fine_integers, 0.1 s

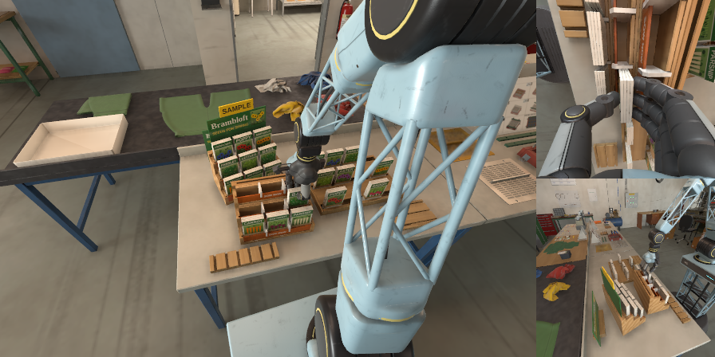R 529 -87 191, 9 -1 -100, 99 -11 9, 15, tips 0 -20 176, 30 17 178, 0 19 178, -30 20 178. Base. Camera 17 181 858, 66 -19 -73, -28 -96 0
52938,-8653,19081,22870,20484,965,1502,0,-1971,17606,3034,1709,17822,0,1861,17778,-3034,1965,17840,0,0,0

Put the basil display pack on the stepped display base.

52957,-8638,18889,22868,20484,970,21,0,-1715,17552,3034,1457,17770,0,1763,17774,-3034,1766,17791,11,2,0
